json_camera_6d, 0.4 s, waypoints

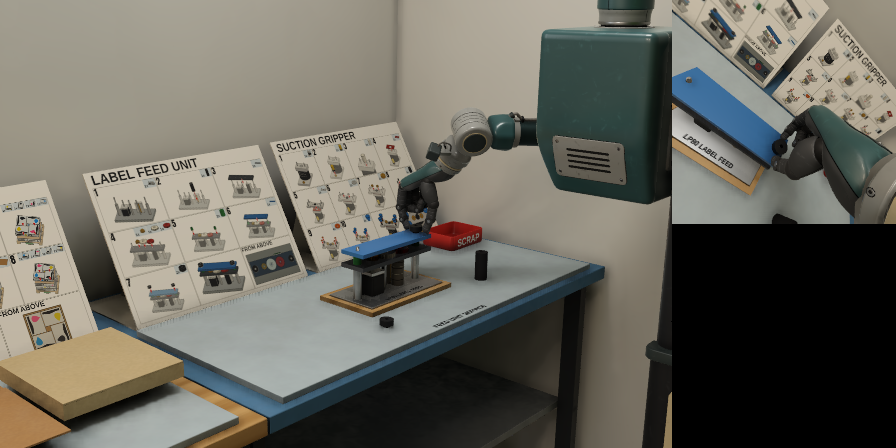R 161 1 1779, -1 97 26, -79 -16 59, 16, tips 15 25 124, 15 70 125, 6 43 74, -10 40 66, -21 39 59. Base. Camera 597, 0 -97 -26
{"arm": {"position": [0.161, 0.001, 1.779], "rotation": [-0.616, 0.198, -0.762, -0.788, -0.164, 0.594], "gripper": 0.016, "thumb": [0.015, 0.025, 0.124], "index": [0.015, 0.070, 0.125], "middle": [0.006, 0.043, 0.074], "ring": [-0.010, 0.040, 0.066], "little": [-0.021, 0.039, 0.059]}, "base": [0.000, 0.000, 0.000]}

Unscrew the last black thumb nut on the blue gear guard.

{"arm": {"position": [0.160, 0.002, 1.779], "rotation": [-0.991, 0.030, -0.131, -0.134, -0.260, 0.956], "gripper": 0.011, "thumb": [0.015, 0.027, 0.124], "index": [0.015, 0.062, 0.125], "middle": [0.006, 0.044, 0.074], "ring": [-0.010, 0.040, 0.066], "little": [-0.021, 0.039, 0.059]}, "base": [0.000, -0.001, 0.000]}
